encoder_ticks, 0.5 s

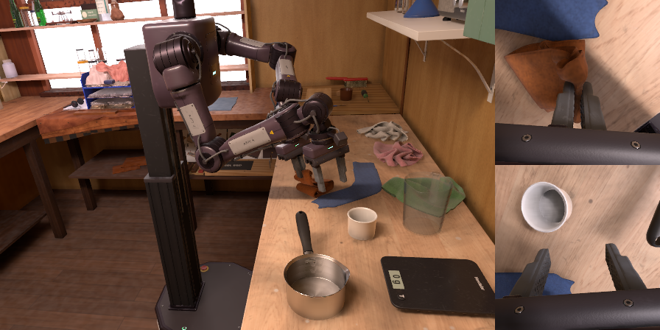R joints 13 3 18 107 0 -109 41, 504 -359 1043, 19 -5 -98, -84 -52 -14, 60. L joints 76 -7 -102 80 -72 -27 122, 424 -133 960, 26 -7 -96, -78 -61 -16, 7. Torso joints 874. Base. Camera 414 -1257 1514, -14 90 -42, 99 12 -7
2191,2083,2248,3268,2043,813,2516,60,2915,1969,888,2953,1233,1745,3431,7,874,0,0,2048

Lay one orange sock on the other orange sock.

2191,2083,2247,3268,2043,813,2516,60,2877,1918,827,2904,1303,1700,3359,5,874,0,0,2048
